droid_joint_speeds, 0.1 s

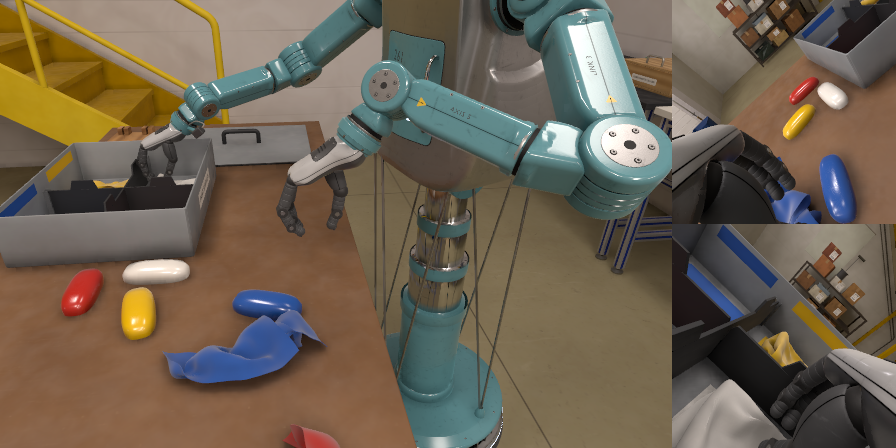R joints 41 37 -43 67 21 -45 45, 610 -372 51, 13 -3 -99, 96 -25 14, 22, tips 15 29 124, 21 66 126, 4 65 125. L joints 26 54 -37 132 33 -78 45, 408 225 172, 0 0 -100, -98 20 0, 34, tips 15 -22 124, 21 -72 126, 4 -71 125. Torso joints 398. Base. Camera 620 813 510, -34 -81 -48, -92 39 0

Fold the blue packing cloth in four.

[-0.01, 0.05, 0.01, 0.09, 0.03, -0.06, 0.00, 0.72, 0.000, 0.000, 0.000, -0.005, -0.013, 0.005, -0.001, -0.013, -0.002, 0.00, 0.00, 0.00, 0.00, 0.00, 0.00, 0.00, 0.64, 0.000, 0.000, 0.000, 0.000, 0.000, 0.000, 0.000, 0.000, 0.000, 0.000, 0.000, 0.000, 0.00]
